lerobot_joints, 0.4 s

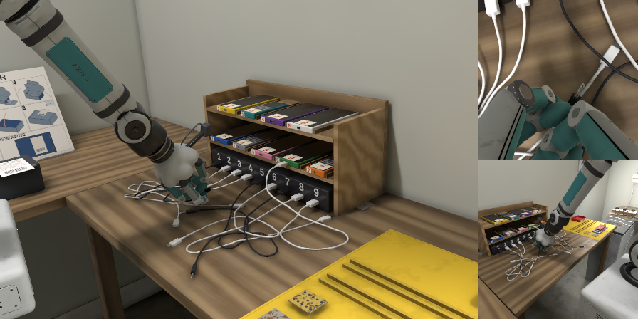R joints -13 9 137 22 -3 140, 556 108 33, 60 11 -79, -67 -47 -58, 7, tips 0 -1 133, -21 7 90, 11 16 132, 13 4 115, 10 -7 115. Torso joints 535. Base. Camera 165 -793 459, 45 83 -34, 86 -50 -7
{"j1.pos": -12.8, "j2.pos": 8.6, "j3.pos": 136.7, "j4.pos": 22.4, "j5.pos": -3.3, "j6.pos": 139.8, "grip.pos": 4, "thumb_x.pos": 0.0, "thumb_y.pos": -1.0, "thumb_z.pos": 133.1, "index_x.pos": -21.0, "index_y.pos": 7.4, "index_z.pos": 89.8, "middle_x.pos": 10.5, "middle_y.pos": 15.9, "middle_z.pos": 132.1, "ring_x.pos": 13.3, "ring_y.pos": 3.6, "ring_z.pos": 114.5, "little_x.pos": 9.8, "little_y.pos": -7.5, "little_z.pos": 115.0, "t1.pos": 535.2, "forward.pos": 0.0, "left.pos": 0.0, "turn_left.pos": 0.0}

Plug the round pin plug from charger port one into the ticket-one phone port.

{"j1.pos": -13.7, "j2.pos": 8.3, "j3.pos": 139.5, "j4.pos": 26.1, "j5.pos": -10.3, "j6.pos": 141.7, "grip.pos": 4, "thumb_x.pos": 0.0, "thumb_y.pos": 6.2, "thumb_z.pos": 125.9, "index_x.pos": -19.7, "index_y.pos": 6.7, "index_z.pos": 92.6, "middle_x.pos": 8.7, "middle_y.pos": 12.4, "middle_z.pos": 130.3, "ring_x.pos": 12.4, "ring_y.pos": -2.6, "ring_z.pos": 109.8, "little_x.pos": 12.1, "little_y.pos": -1.9, "little_z.pos": 109.3, "t1.pos": 535.2, "forward.pos": 0.0, "left.pos": 0.0, "turn_left.pos": 0.0}
